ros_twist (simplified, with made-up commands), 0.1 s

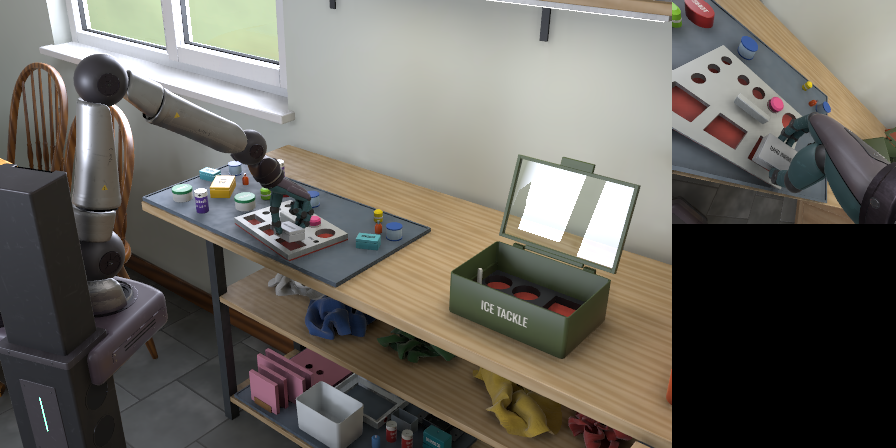R 433 -256 67, -15 -1 -99, 84 -54 -12, 39, tips 15 19 125, 24 73 125, 6 73 126, -10 43 56, -22 41 51. Base. Camera -1032 -972 879, 83 34 -44, 37 -93 -2

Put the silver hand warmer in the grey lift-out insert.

twist: {linear: {x: 0.006, y: -0.004, z: -0.043}, angular: {x: 0.00, y: 0.00, z: 0.00}}
gripper: {position: 0.024}
thumb: {thumb_x: 0.000, thumb_y: 0.000, thumb_z: 0.000}
index: {index_x: 0.000, index_y: 0.000, index_z: 0.000}
middle: {middle_x: 0.000, middle_y: 0.000, middle_z: 0.000}
ring: {ring_x: 0.000, ring_y: 0.000, ring_z: 0.000}
little: {little_x: 0.000, little_y: 0.000, little_z: 0.000}
cmd_vel: {linear: {x: 0.000, y: 0.000}, angular: {z: 0.00}}
